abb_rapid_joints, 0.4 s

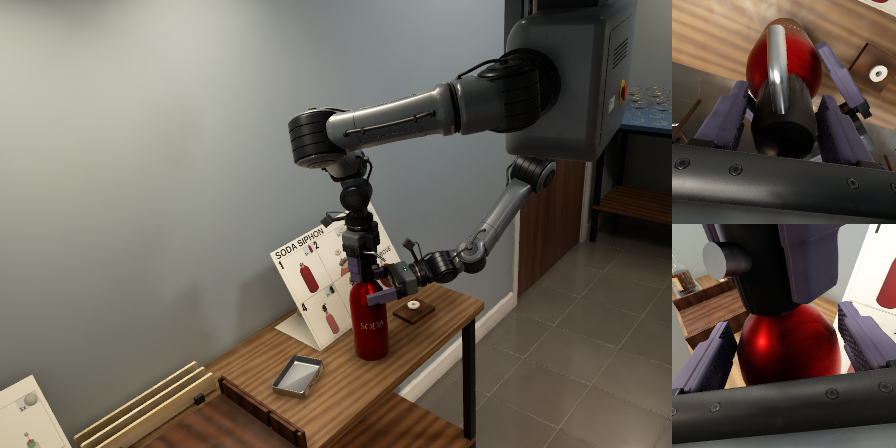R joints 15 5 -80 61 31 13 -151, 420 172 978, 69 72 -8, 72 -69 0, 94. L joints 83 33 -117 101 -61 -11 -24, 421 173 1033, 0 0 -100, -1 -100 0, 63. Torso joints 666. Base. Camera -288 1211 1768, 54 -72 -43, -82 -56 -11
T_ROB_R: MoveAbsJ [15.0,4.5,-80.1,61.4,31.3,13.0,-151.2], vmax, fine, tool0;
T_ROB_R: g_MoveTo 94.0;
T_ROB_L: MoveAbsJ [83.2,32.8,-116.8,101.5,-61.0,-11.3,-23.7], vmax, fine, tool0;
T_ROB_L: g_MoveTo 63.0;
Set_torso [665.9];
Set_base [0.0,0.0,0.0];

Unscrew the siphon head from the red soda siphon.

T_ROB_R: MoveAbsJ [15.2,4.1,-80.0,60.9,31.1,12.9,-151.2], vmax, fine, tool0;
T_ROB_L: MoveAbsJ [82.6,32.6,-117.0,100.9,-60.4,-11.7,-24.1], vmax, fine, tool0;
Set_base [0.0,-0.1,0.0];
